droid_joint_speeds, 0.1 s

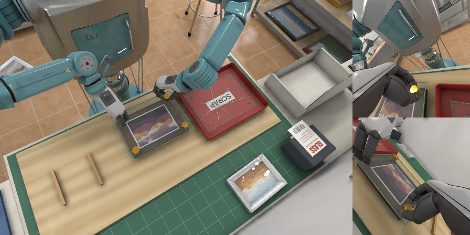R joints 105 32 -112 137 44 -79 104, 396 -80 67, -1 0 -100, 98 18 -1, 16, tips 15 31 125, 24 62 126, 6 62 125. L joints 103 35 -108 97 130 -69 -89, 398 110 66, 0 0 -100, 75 67 0, 16, tips 15 -31 124, 24 -63 125, 6 -62 126. Torso joints 287. Base. Camera 770 -123 768, -36 28 -89, 51 86 6

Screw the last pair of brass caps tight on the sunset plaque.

[-0.22, -0.73, 0.31, -0.53, 0.88, -1.21, 1.66, 0.98, 0.000, 0.000, 0.000, 0.000, 0.000, 0.000, 0.000, 0.000, 0.000, -0.05, -0.67, 0.01, -0.52, -0.18, -1.06, -1.47, 0.99, 0.000, 0.000, 0.000, 0.000, 0.000, 0.000, 0.000, 0.000, 0.000, 0.004, 0.000, 0.000, 0.00]
